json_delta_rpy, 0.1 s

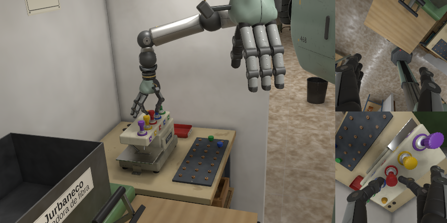R 561 -535 236, 1 1 -100, 94 33 1, 32, tips 0 -26 145, 23 90 139, 0 24 147, -23 83 142. L 442 301 624, 0 0 -100, 0 -100 0, 126, tips 0 76 145, 23 -74 147, 0 -74 147, -23 -74 147. Base. Camera 678 895 803, -12 -92 -37, -99 16 -7

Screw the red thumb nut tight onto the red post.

{"right": {"position": {"x": 0.2, "y": -0.3, "z": -0.3}, "rotation": {"roll": 0.0, "pitch": 0.0, "yaw": 11.5}, "index": {"index_x": 0.0, "index_y": 2.9, "index_z": -2.3}, "ring": {"ring_x": 0.0, "ring_y": 3.7, "ring_z": -2.5}}}
